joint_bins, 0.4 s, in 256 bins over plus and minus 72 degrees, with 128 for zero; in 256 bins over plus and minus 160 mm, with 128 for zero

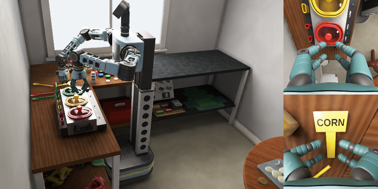R joints 84 55 -119 84 -90 56 109, 478 -347 17, -1 0 -100, -19 98 0, 33, tips 19 -25 109, 19 25 110, -19 25 109, -19 -25 109. L joints 105 70 -96 117 -82 95 -131, 418 279 280, 0 0 -100, -100 -2 0, 20, tips 19 18 131, 19 -18 131, -19 -18 131, -19 18 131. Torso joints 753. Base. Camera 576 1622 1013, -34 -80 -49, -93 35 6

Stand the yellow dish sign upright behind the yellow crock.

123 125 128 123 128 125 127 77 128 128 128 128 128 128 128 128 128 128 128 128 128 128 128 128 128 128 128 46 128 128 128 128 128 128 128 128 128 128 128 128 128 128 128 128
